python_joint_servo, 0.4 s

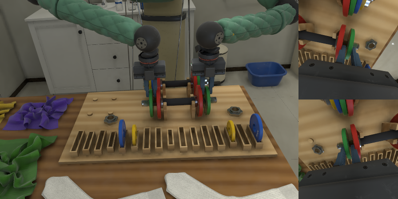R joints 74 10 -102 87 -106 75 -115, 710 174 120, 0 0 -100, -27 96 0, 17. L joints 22 51 -36 110 54 -95 54, 654 369 120, 0 0 -100, -28 96 0, 17. Torso joints 856. Camera 1484 443 613, -79 -29 -54, -30 95 -7
right.servo_j([1.298, 0.168, -1.779, 1.515, -1.843, 1.306, -2.008])
right.gripper.move(0.017)
left.servo_j([0.390, 0.893, -0.623, 1.928, 0.938, -1.667, 0.947])
left.gripper.move(0.017)
torso.move(0.856)

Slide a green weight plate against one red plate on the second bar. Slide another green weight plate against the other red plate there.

right.servo_j([1.326, 0.178, -1.761, 1.539, -1.820, 1.331, -2.005])
left.servo_j([0.420, 0.909, -0.599, 1.966, 0.979, -1.720, 0.962])
